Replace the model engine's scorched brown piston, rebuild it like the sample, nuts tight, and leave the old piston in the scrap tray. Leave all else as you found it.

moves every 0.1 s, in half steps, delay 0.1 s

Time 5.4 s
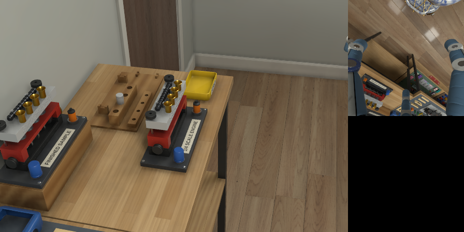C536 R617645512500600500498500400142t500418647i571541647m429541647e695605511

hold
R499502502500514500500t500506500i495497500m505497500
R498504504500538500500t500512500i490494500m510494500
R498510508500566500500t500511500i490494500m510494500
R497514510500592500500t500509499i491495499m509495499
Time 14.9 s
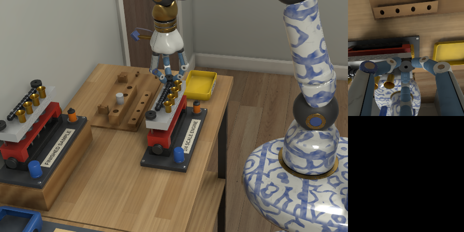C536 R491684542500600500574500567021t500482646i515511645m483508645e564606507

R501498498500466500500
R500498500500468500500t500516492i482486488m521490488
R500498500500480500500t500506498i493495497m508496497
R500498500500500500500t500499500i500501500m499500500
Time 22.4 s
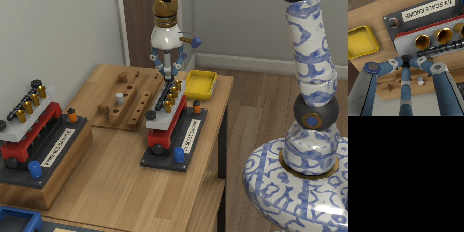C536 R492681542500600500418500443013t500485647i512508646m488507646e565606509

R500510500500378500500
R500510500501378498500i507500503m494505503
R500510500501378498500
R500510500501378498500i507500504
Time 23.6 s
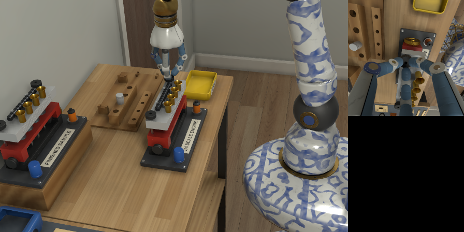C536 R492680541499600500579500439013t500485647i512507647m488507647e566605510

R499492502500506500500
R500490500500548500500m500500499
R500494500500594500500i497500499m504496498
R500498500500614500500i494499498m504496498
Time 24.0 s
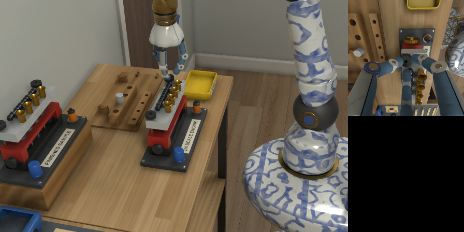C536 R492679541500600500562500422021t500485647i519508650m484511649e566606510

R500500500500618500500i494499497m503497498
R500500500500618500500
R500500500500620500500
R500500500500620500500
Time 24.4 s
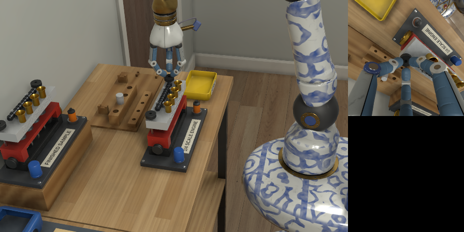C536 R492679541500600500479500402013t500485647i513507647m488507646e566605510

R500500500500620500500
R500500500500620500500
R500500500500620500500
R500500500500620500500
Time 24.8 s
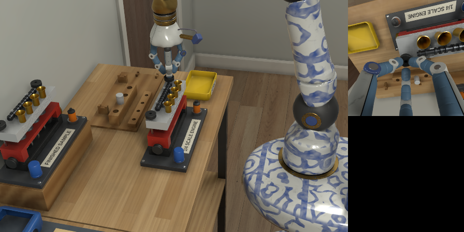C536 R492679541500600500411500454013t500485647i513507646m488507646e566605509

R500500500500620500500
R500500500499618502500
R500500500499620502500
R500500500500620500500
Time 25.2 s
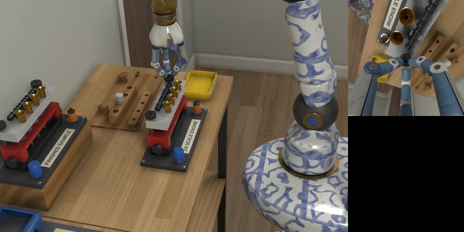C536 R492679541500600500409500541013t500485647i513507646m488507646e565606509

R500500500500620500500
R500500500500620500500
R502500501500618500500
R500500500500618500500
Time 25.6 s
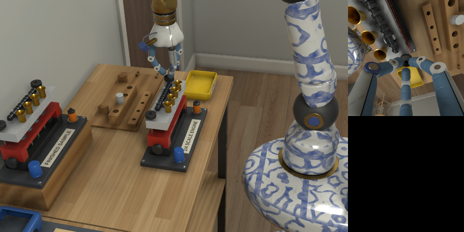C536 R492679541500600500475500597013t500485647i513507646m488507646e565606508

R500500500500618500500
R500500500500620500500
R500500500502622501500
R500500500502620501500
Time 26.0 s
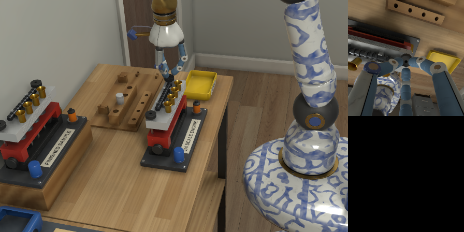C536 R492679542500600500560500580013t500485647i513507646m488507646e565606508

R500500500500618500500
R500500500500620500500
R500502500500610500500
R500510500500572500500
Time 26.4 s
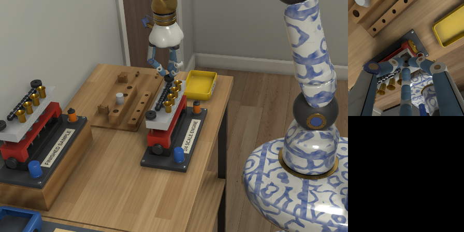C536 R492679542500600500600500506013t500485647i513507646m488507646e564606507

R500518500500518500500
R500514500500454500500
R500510500500406500500
R499508502500384500500m500502501
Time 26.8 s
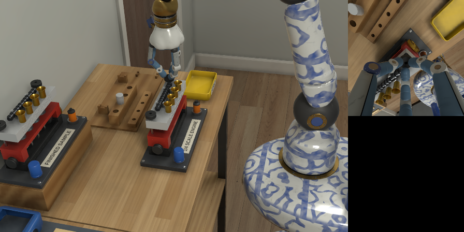C536 R492681541500600500600500508012t500485647i512507646m488506646e564606507

R498508499500378500500
R498508499500378500500i501500502m500503502
R498508499500378500500
R499508502498376499500
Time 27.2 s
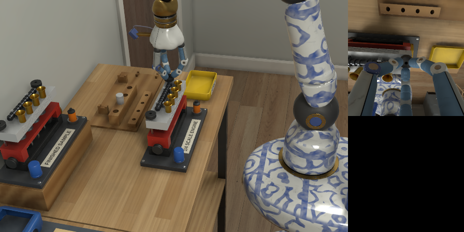C536 R492680541500600500557500582012t500485647i512508646m488506646e565606508

R499510502498378499500m499503502
R500510500498376499500i502500501
R498510499500378500500m499504502
R498510499501378498500i503500502m499504502
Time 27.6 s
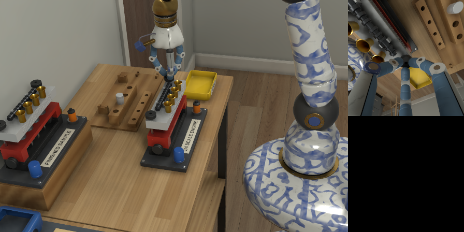C536 R492680542500600500472500596012t500485647i512508646m488506646e565606508

R498510499499378497500m499505502
R498510499499376497500
R500510500498376499500
R500510500498378499500i504500502
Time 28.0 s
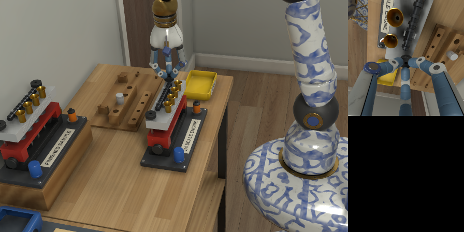C536 R492680542500600501408500538012t500485647i511507646m488506647e565606509

R500510500499378497500m499506501
R500510500501378498500
R498510499501376498500i505500501
R500510500501376498500
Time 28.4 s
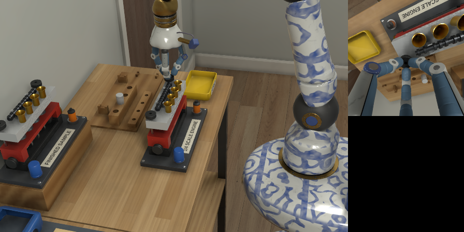C536 R492680541499600500412500453012t500485647i511507646m488508646e566606509

R500510500501376498500m498504502
R500508500501376498500i505500502
R500508500499378497500i505500503
R500508500499378497500m497504503
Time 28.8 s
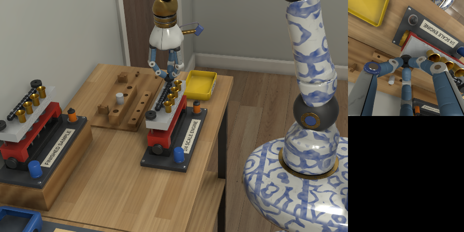C536 R491680541499600500482500402012t500485647i512507646m489508646e566606510

R502508501500378500500i505501503m496504503
R502510501500378500500
R502510501501386498500
R499510502501426498500i506501503m495504503
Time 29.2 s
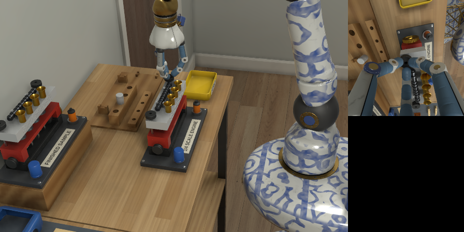C536 R492680541500600500565500424012t500485647i512507646m489507646e566606510

R499510502500472500500
hold
Rm494503503
R500508500
R500500500i507501503m493503503
